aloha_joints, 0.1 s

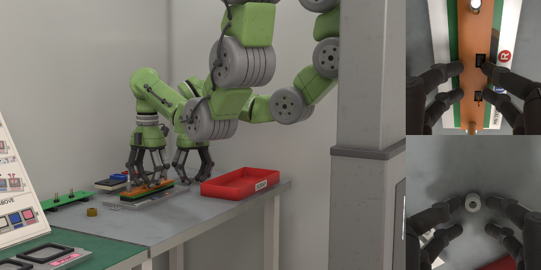R joints 0 -13 45 69 136 125 -101, 472 -199 17, 0 0 -100, -54 -84 0, 27, tips 18 -22 147, 18 22 147, -18 22 146, -18 -22 146. L joints -26 9 22 76 129 136 155, 485 -1 46, 0 0 -100, -100 0 0, 19, tips 19 16 146, 18 -19 147, -18 -19 146, -18 19 147. Torso joints 749. Base. Camera -468 1256 407, 52 -84 -15, -85 -53 0
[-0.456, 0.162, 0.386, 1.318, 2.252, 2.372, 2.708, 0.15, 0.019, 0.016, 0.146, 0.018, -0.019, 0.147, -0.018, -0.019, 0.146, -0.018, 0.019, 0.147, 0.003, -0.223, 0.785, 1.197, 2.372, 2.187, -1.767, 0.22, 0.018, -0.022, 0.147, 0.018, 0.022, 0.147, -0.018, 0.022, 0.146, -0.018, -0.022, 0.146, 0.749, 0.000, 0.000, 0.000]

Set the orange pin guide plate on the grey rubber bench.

[-0.455, 0.146, 0.446, 1.324, 2.186, 2.464, 2.638, 0.03, 0.019, 0.004, 0.141, 0.018, 0.002, 0.138, -0.018, 0.002, 0.138, -0.018, -0.003, 0.138, 0.003, -0.239, 0.819, 1.205, 2.347, 2.228, -1.792, 0.21, 0.018, -0.021, 0.147, 0.018, 0.021, 0.147, -0.018, 0.022, 0.146, -0.018, -0.022, 0.146, 0.749, 0.000, 0.000, 0.000]
